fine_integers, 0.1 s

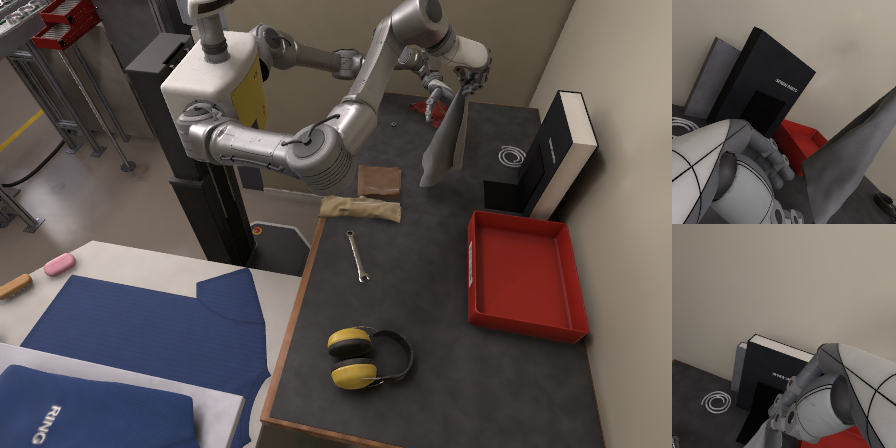R 696 -32 1310, 14 34 -93, 99 -5 13, 0, tips 18 47 135, 24 57 136, 6 54 137, -11 51 131. L 668 133 1077, -24 -90 -37, -97 26 0, 32, tips 15 -26 135, 25 -75 135, 7 -74 135, -11 -75 131. Base. Camera 554 -904 1820, -12 61 -78, 98 19 -1
69634,-3194,130982,-21133,-20570,-5065,0,1795,4733,13464,2420,5651,13635,638,5350,13652,-1125,5090,13146,66798,13267,107729,12469,-16289,8467,3193,1456,-2646,13456,2473,-7473,13532,674,-7446,13549,-1129,-7497,13134,0,0,0

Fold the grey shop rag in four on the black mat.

69628,-3216,131001,-21137,-20560,-5070,0,2096,7135,12461,2119,3954,12980,572,4443,13135,-1126,5153,13146,66719,13294,108947,12476,-16295,8464,3217,1473,-2637,13459,2532,-7509,13591,695,-7505,13552,-1124,-7437,13169,4,-3,5
